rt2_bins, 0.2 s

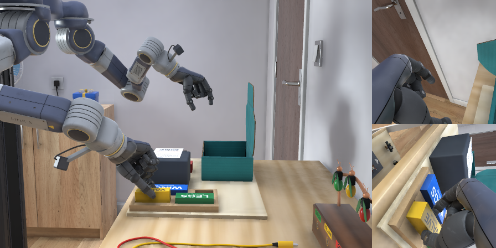R 400 -328 47, 61 1 -79, -1 100 0, 13, tips 15 27 124, 15 64 125, 7 45 63, -10 42 56, -22 42 51. L 503 165 182, 33 -16 -93, -74 -65 -15, 40, tips 15 -9 125, 15 -84 125, 6 -44 75, -10 -40 66, -22 -39 60. Base. Camera 524 -1268 347, -5 99 -16, 100 5 0

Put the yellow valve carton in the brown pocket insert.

0 129 128 126 128 136 128 255 128 128 128 128 128 128 128 128 128 128 128 128 128 128 128 128 128 128 128 128 128 150 128 128 128 128 128 128 128 128 128 128 128 128 128 128 128 128 128 128
